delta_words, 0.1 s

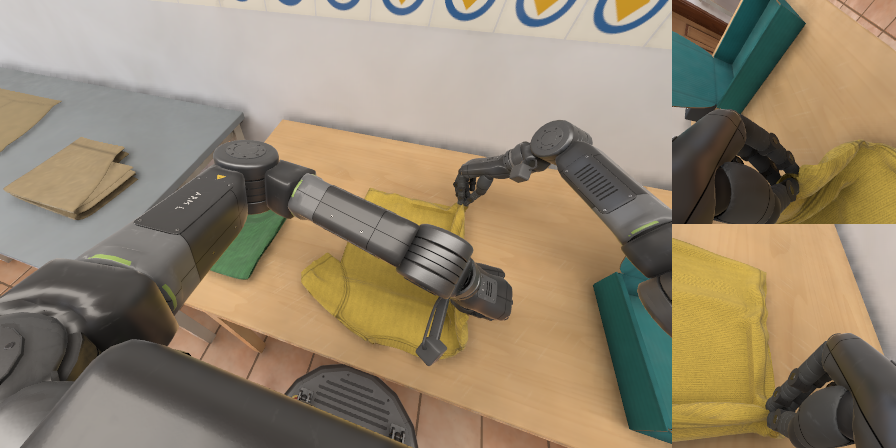R 315 504 445, -4 99 -12, -69 6 72, 0, tips 14 39 125, 21 49 125, 5 50 126, -12 47 122, -28 49 109. L 227 474 166, 9 95 29, -96 1 29, 0, tips 17 -46 122, 23 -58 126, 4 -54 125, -12 -50 122, -27 -51 109. Base. Head 18 51. Camera 566, -1 80 59, 100 2 0

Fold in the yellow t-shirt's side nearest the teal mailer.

R left 12 down 4 away 4 tipnear 2 ccw 2 tipleft 1 open 1t505534483i498482491m499490494r500500500l500500500 L left 28 down 5 away 9 tipaway 4 tipright 1t502479489i497519492m501508496r500499500l500500500 B500500500
